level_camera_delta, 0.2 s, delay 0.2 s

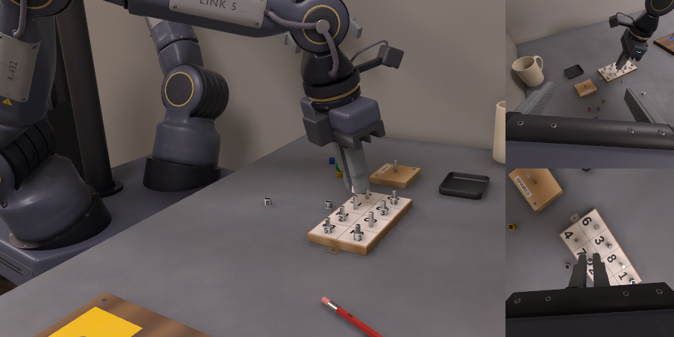R 123 265 659, 24 97 11, 43 0 -90, 9. L 119 102 920, 41 47 -78, -91 10 -41, 110. Camera 318, -2 34 94, 100 6 0

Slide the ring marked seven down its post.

R499506500500500500497 L500500500500500500500
